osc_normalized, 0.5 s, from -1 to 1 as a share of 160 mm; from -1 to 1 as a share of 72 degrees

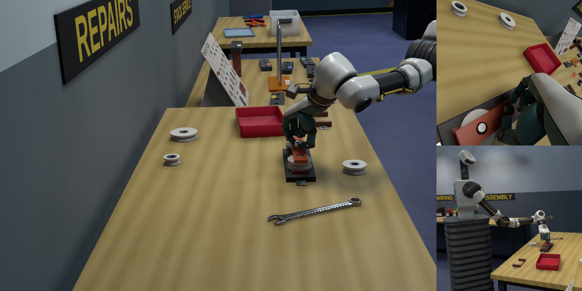R 524 -344 50, 0 0 -100, -18 -98 0, 13, tips 17 27 106, 17 66 108, 6 44 74, -10 40 66, -21 39 59. Base. Camera 1541 541 534, -62 -71 -33, -75 66 -4

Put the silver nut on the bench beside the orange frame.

[-0.003, -0.001, 0.000, -0.005, -0.001, -0.035, 0.75, 0.003, 0.016, -0.003, 0.003, -0.019, 0.005, 0.000, 0.000, 0.000, 0.000, 0.000, 0.000, 0.000, 0.000, 0.000, 0.000, 0.000, 0.000]
